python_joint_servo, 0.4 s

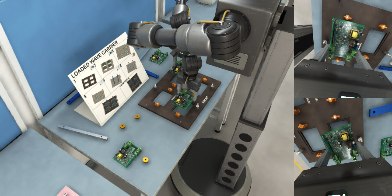R joints 77 7 -119 119 -69 -26 -65, 322 -92 88, 0 0 -100, 100 -9 0, 80. L joints 73 -6 -129 131 -73 -37 132, 215 94 81, 0 1 -100, 99 -11 0, 79. Torso joints 920. Base. Camera -64 1007 1049, 34 -60 -73, -88 -48 -1
right.servo_j([1.342, 0.130, -2.069, 2.075, -1.205, -0.450, -1.132])
right.gripper.move(0.080)
left.servo_j([1.271, -0.113, -2.253, 2.290, -1.272, -0.642, 2.299])
left.gripper.move(0.079)
torso.move(0.920)
base.move(0.000, 0.000, 0.000)

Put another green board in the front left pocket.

right.servo_j([1.342, 0.131, -2.069, 2.077, -1.205, -0.451, -1.132])
right.gripper.move(0.070)
left.servo_j([1.168, -0.053, -2.282, 2.148, -1.208, -0.703, 2.108])
left.gripper.move(0.069)
